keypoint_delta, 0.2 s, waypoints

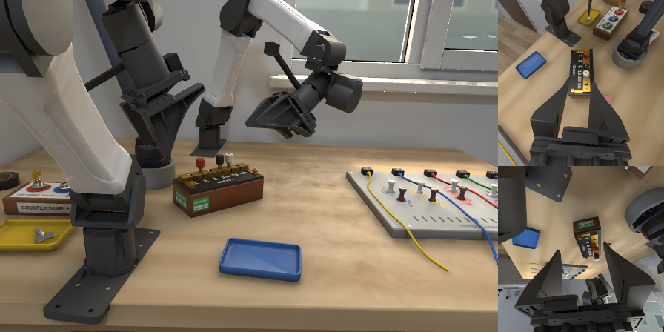R -146 156 549, 35 91 23, -57 1 82, 75. L 17 141 695, -63 56 -54, -48 27 84, 38. Camera 1071, 1 32 95, 100 -4 0

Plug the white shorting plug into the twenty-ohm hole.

done
